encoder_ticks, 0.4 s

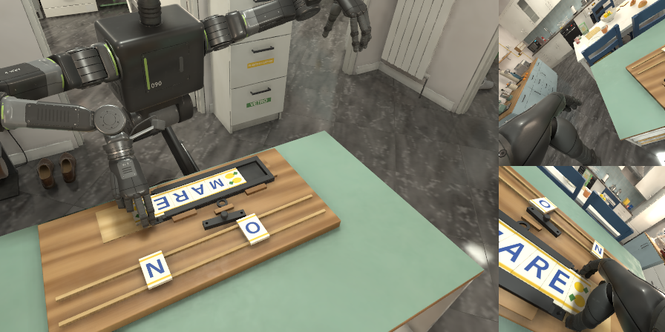R joints 126 66 -123 133 -124 72 -96, 443 -272 883, 0 -3 -100, 98 -19 1, 82, tips 14 -2 124, 24 95 125, 6 95 125, -10 40 63, -22 40 56. L joints 131 70 -78 101 90 -98 30, 448 377 1151, 0 0 -100, -100 0 0, 96, tips 15 12 123, 21 -106 124, 4 -106 125, -13 -107 122, -28 -104 102. Torso joints 205. Base. Camera 1032 -425 1532, -57 47 -67, 62 78 2
3481,2799,654,3557,632,2867,954,82,14,-2,124,24,95,125,6,95,125,-10,40,63,-22,40,56,3534,2849,1156,3193,3074,933,2392,96,15,12,123,21,-106,124,4,-106,125,-13,-107,122,-28,-104,102,205,0,0,2048

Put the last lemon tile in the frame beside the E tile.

3485,2818,652,3557,631,2863,936,83,15,-2,124,24,95,125,6,96,125,-10,40,66,-22,40,58,3534,2849,1156,3193,3074,933,2392,96,15,12,123,21,-106,124,4,-106,125,-13,-107,122,-28,-104,102,205,0,0,2048
